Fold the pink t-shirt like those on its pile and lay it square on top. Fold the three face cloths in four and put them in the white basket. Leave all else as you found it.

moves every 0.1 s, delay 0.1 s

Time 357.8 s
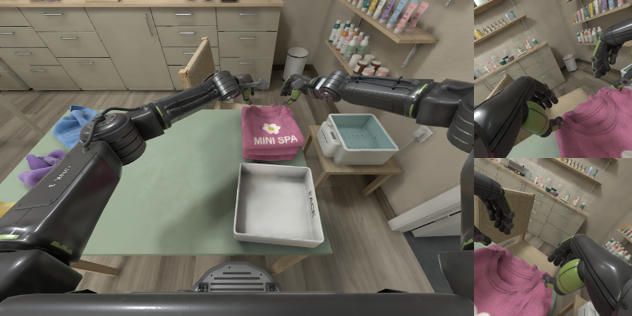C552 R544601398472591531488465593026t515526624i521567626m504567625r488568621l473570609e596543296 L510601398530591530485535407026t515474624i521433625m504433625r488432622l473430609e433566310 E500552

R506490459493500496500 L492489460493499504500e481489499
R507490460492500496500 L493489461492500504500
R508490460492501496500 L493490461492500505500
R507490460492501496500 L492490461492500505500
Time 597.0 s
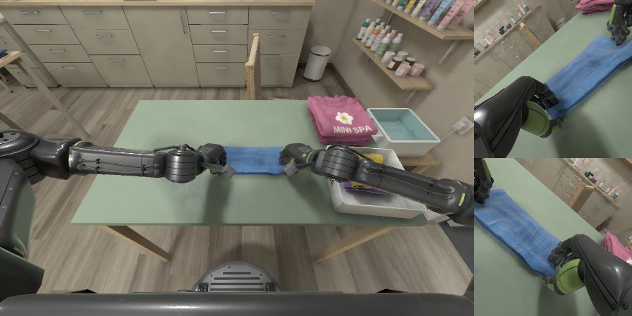C551 R537624335487599511480486597028t515525624i521568625m504568625r487568622l472570610e616575269 L483624335514598511475515404027t515474624i521432625m504432625r488432622l472430609e395563297 E500552

hold
R499491498499499500500l501501500 L499492499498501501500r500499500
R499484498497498500500r500501500 L498485499497502501500t500501500i500499500m500499500
R500480498497498500500e502486505 L498481500497502501500e498482501
R500481497497498499500t500499500l500501500 L498481499497502501500l500499500e499483501
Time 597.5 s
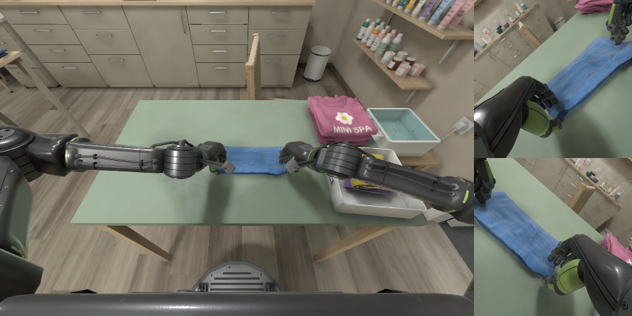C551 R537621334487599509478488597028t515525624i521568625m504568625r487568622l473570610e617574269 L482621335513599509473512404027t515474624i521432625m504432625r488431622l472430609e394561297 E500552

R500481497497499499500 L498481499497502501500e498484500
R499482498497499500500 L498483499497501501500e498485500
R499489499 L499490500498501500500
R500496499 L499496500
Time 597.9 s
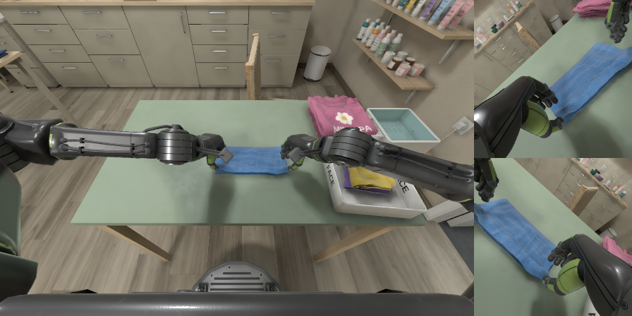C551 R537613333488599504476493597028t515525624i521568625m504568625r487569622l473571609e617569271 L482614335512599504471507405029t515475624i521431625m504431625r488431622l472429609e394554298 E500552

hold
hold
R497497500500497499500 L496497499500501500500
R495495501500494499500 L491495499500503500500
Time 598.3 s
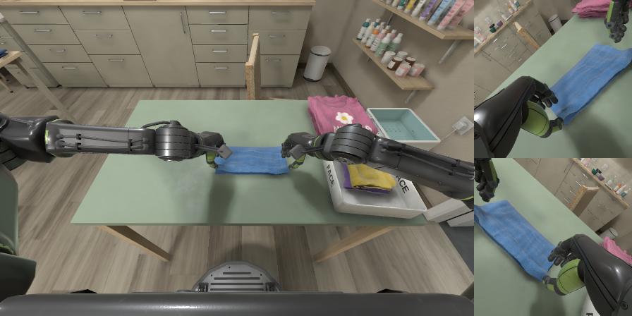C551 R537613333487599504476493597028t515525624i521568625m504568625r487569622l473571609e617568271 L482613335512599503470507405029t515475624i521431625m504431625r488431622l472429609e393553297 E500552

R491493501499491499500 L485492499501506500500
R488492502499488498500t500501500 L480490499502509501500t500501500i500499500m500499500r500499500
R485491503499485497500 L476490500502510501500
R483491503499483497500t500502500r500499500l500499500 L474489501501511501500
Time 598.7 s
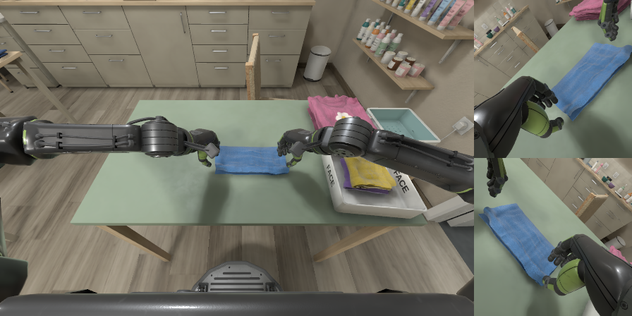C551 R533610334489599501463495593028t515525624i521568625m504568625r487569622l473571609e616567274 L476610335511599504462508408029t515475624i521431625m504431625r488431622l472429609e387551292 E500552

R481492503499482498500t500501500 L474489501501511500500
R480493503499482498500t500501500 L476490501501511500500l500499500
R479494504499483497500i500499500m500499500 L477491501502512501500
R478496504499483497500t500501500i499500500m500499500 L477492502502512501500t500501500i500499500m500499500r500499500l500498500
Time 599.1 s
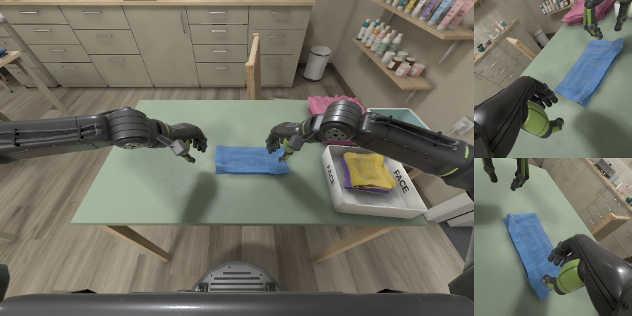C551 R526607336494600497440498580027t515526624i521568625m504568625r487568622l473570610e611566281 L465606336511599503447509416030t515476624i521431625m504430625r488430622l472429609e378547282 E500552

R477497504498483497500t500499500i500499500 L478494502502511501500e490493483
R477497504499483497500t500499500e480497520 L479494502502511500500t500502500i500498500m500498500r500498500l500498500
R476499504500482498500t500499500 L480495502501512500500r500498500
R475499504500482498500 L481495503501512500500t500503500i500497500m500497500r500497500l500497500
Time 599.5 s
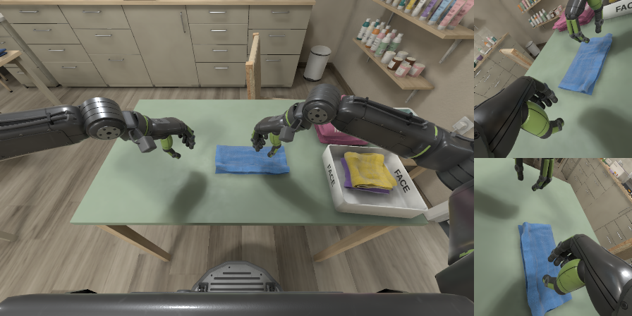C551 R516606338500600494421504562026t515526624i521568625m504567625r487568622l473570610e603565290 L455603337511599504433511426032t515477624i521429625m504429625r488429622l472427609e373544274 E500552

R474502503500483498500t500501500 L481497503502512500500
R472502504501483498500 L482496503502512500500t500503500i500497500m500497500r500497500l501497500
R471504504502483498500 L482497504502512501500
R470505505501482498500 L483497505502512501500t500503500i500497500m500498500r500497500l500498500
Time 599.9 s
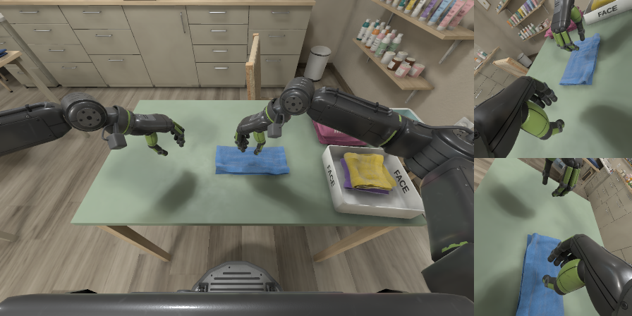C551 R506607340504600494409506541026t515526624i521567625m504567625r487568622l473570610e592566299 L448602339512599505423512438038t515479624i521427625m504427625r488426622l472424609e370546269 E500552

R468506505501482498500 L484497505501511500500i500498500l500498500
R468507505501483498500 L485497505501511500500t500503500i500498500m500498500r500498500l500498500
R470507504501485499500 L487498505502511500500m500498500l500498500
R474506503501486499500 L490498504502510500500i500499500m500498500r500499500
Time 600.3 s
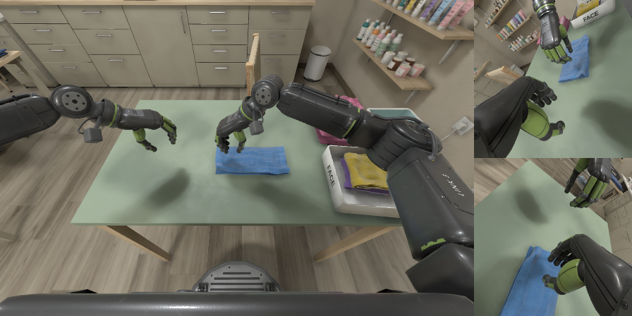C551 R492610342509600497402509516025t515527624i521567625m504567625r487568622l473570610e576567306 L440601341512599504413513452043t515482624i521424625m504424625r488423622l472422609e370548269 E500552

R480505502501489499500 L493498503501507501500i500499500r500499500
R486503501501493500500e481499504 L496498502501504500500
R494502500501497500500e491498502 L499499500501502500500
hold
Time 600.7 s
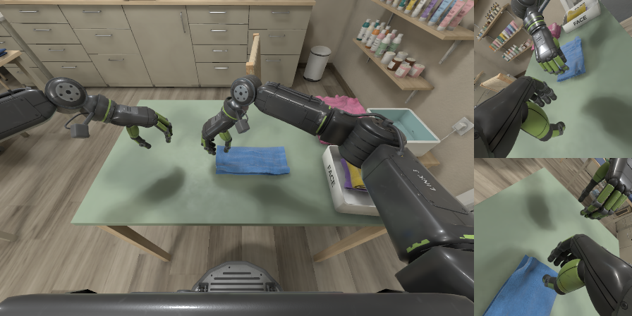C551 R481613344511599500401511496025t515527624i521567625m504567625r487568622l473570610e565568308 L436601343513599505408514464046t515483624i521423625m504422626r487422622l472420609e371549270 E500552

hold
R501498499
hold
hold
hold
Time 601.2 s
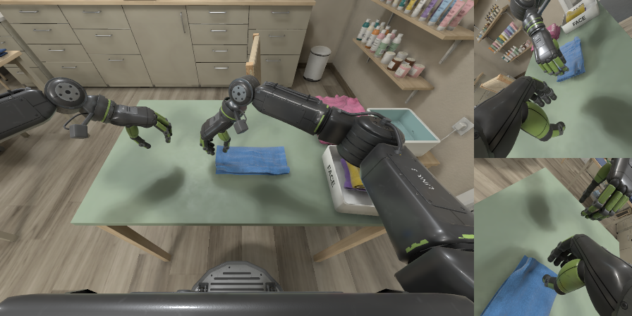C551 R481613344511599501401511495025t515527624i521567625m504567625r487568622l473570610e564567309 L436601343513599505407514465046t515483624i521423625m504422626r487422622l472420609e371549270 E500552

R502499500 L502499499
hold
hold
hold
R501506499
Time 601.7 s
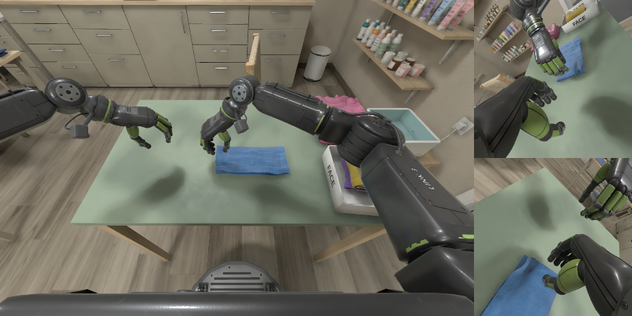C551 R481613345511599501401511495025t515527624i521567625m504567625r487568622l473570610e564567309 L436601343513599505407514465046t515483624i521423625m504422626r487422622l472420609e371549270 E500552

R501513498
R501517498
R501517499
R501516499
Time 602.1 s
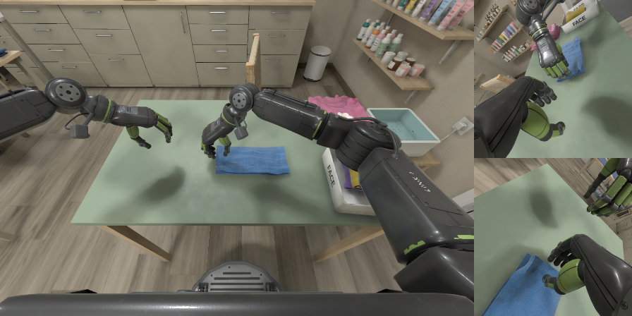C551 R481619344511599501401511496025t515527624i521567625m504567625r487568622l473570610e564570308 L436601343513599505407514465046t515483624i521423625m504422626r487422622l472420609e371549270 E500552

R501514499
R502509499 L501498499
hold
hold
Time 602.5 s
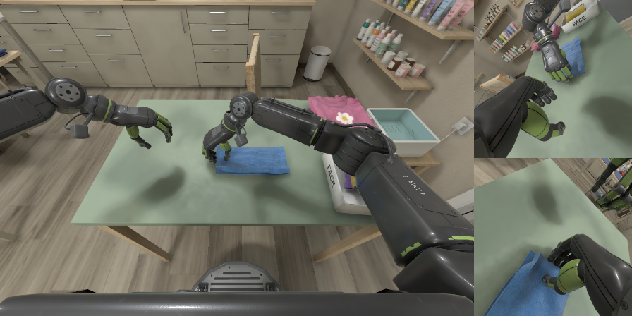C551 R481624344511599501401511495025t515527624i521567625m504567625r487568622l473570610e563573307 L436601343513599505407514465046t515483624i521423625m504422626r487422622l472420609e371549270 E500552

R501499499
hold
R501500499
R501501499
R501502499
R501502499
hold
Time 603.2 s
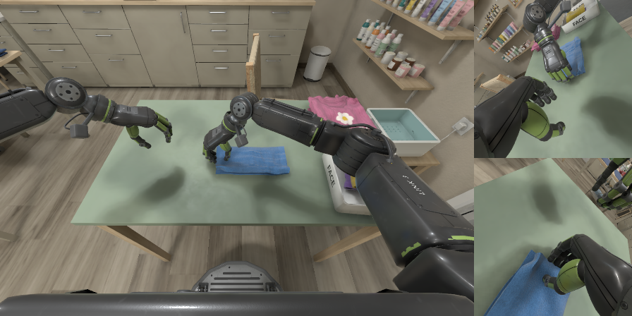C551 R481625345511599501401511496025t515527624i521567625m504567625r487568622l473570610e564574307 L436601344513599505407514465046t515483624i521423625m504422626r487422622l472420609e371549270 E500552

R501501499t500499500
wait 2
R502501499r500496500l500496500
Rt501508499i500497500m500498500r500494500l500494500
R503502499t501515496i500493498m500496499
R503502499499500500500t502521493i499490497m500495498
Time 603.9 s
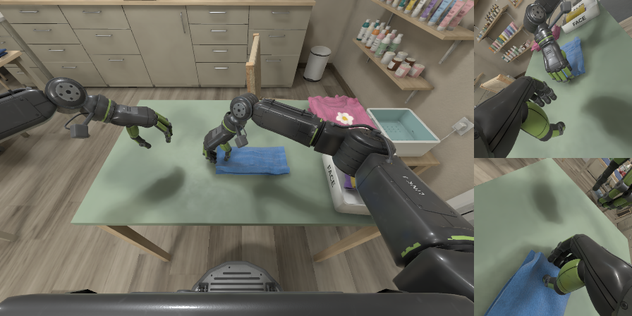C551 R481625345510599501401510496024t515527624i521566625m504567625r487565622l472567610e563574307 L436601344513599505407514465046t515483624i521423625m504422626r487422622l472420609e371549270 E500552

Rt501515495i499492498m500496499r500497500l500497500
Rt500506499i500497500m500498500
R500501499t500501500i500499500
R501502499t500499501r500498500l500498500
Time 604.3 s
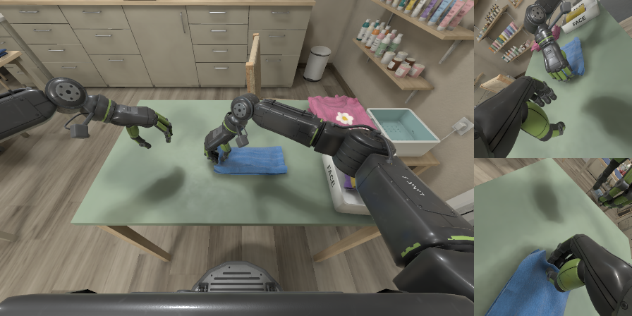C551 R482625345510599500401510496006t516540621i521560624m504562624r487561622l472563610e563574307 L436601344513599505407514465046t515483624i521423625m504422626r487422622l472420609e371549270 E500552

Rt500498501i500499500r500498500
Rt500496502i500501501m500500501
Rt500497501i500500501
Rt500499501i500499500r500499500l500499500
R503502499t500501500i500497499m500499499
Rt500506499i500495499m500497499r500499500l500499500
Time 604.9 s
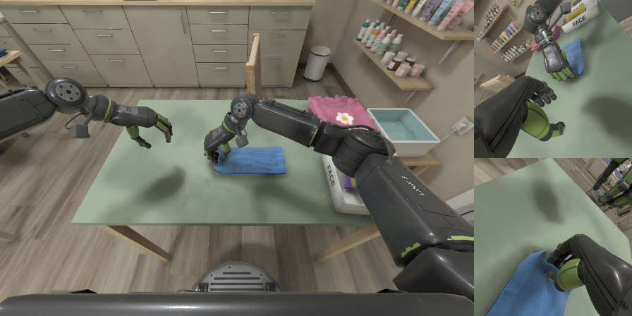C551 R481625345510599500401510495008t516538622i521561625m504562625r487559622l472561610e563574307 L436601344513599505407514465046t515483624i521423625m504422626r487422622l472420609e371549270 E500552

R503502499t501511497i500492498m500496499
R503502499t502516493i500489496m500494498r500499500l500499500
R503502500t502518493i499488496m500494498r500498500l500498500
R503502499
